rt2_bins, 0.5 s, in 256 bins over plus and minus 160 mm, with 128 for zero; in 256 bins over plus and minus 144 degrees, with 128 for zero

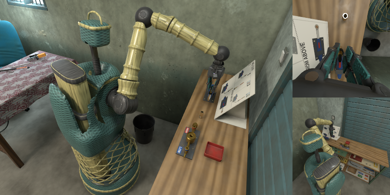R 508 -557 178, 0 0 -100, -7 100 0, 19. Base. Camera -457 -903 856, 56 53 -63, 69 -72 0

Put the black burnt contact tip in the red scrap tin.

0 130 136 128 128 128 93 254 128 128 128
